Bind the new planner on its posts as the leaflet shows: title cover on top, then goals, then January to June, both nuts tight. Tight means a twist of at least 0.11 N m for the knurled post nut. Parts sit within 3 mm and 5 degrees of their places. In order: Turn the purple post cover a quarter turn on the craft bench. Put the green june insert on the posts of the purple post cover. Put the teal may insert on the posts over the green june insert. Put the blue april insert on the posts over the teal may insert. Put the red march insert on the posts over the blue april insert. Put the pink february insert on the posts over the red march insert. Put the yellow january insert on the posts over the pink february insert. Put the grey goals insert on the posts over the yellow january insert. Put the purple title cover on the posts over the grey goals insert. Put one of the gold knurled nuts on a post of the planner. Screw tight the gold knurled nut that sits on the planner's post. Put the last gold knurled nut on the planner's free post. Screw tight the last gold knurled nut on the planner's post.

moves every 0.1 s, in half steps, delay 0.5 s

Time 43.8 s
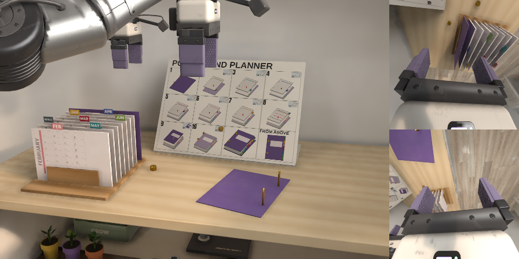C517 R503525422500600500477500403094e443507375 L455537529500600500477500403094e391520570

hold
R498502500
R494510499498494498500
R485524497493486495500
R474540492486476492500
R460556491482464491500
R444570492480454491500
R426584493478444492500e457528451
R403594493477436496500e451526444
R381602493478426500500
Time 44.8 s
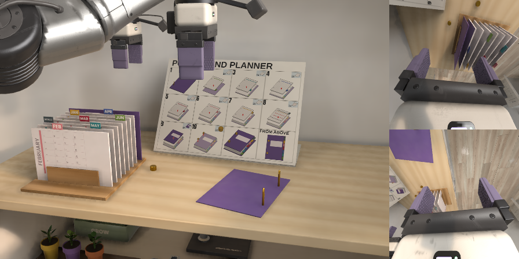C517 R502527422501600498481498402094e442508374 L455537529500600500477500403094e391520570

R359604493480420503500
R336600492485418509500
R318592492490416514500
R307578489495418519500
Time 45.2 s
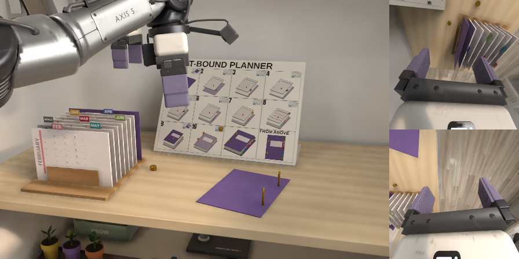C517 R491540421511598486511485402094e435513366 L455537529500600500477500403094e391520570

R301560488500422522500e431506443
R305540488504428524500
R319520487508438525500
R340506490510448523500
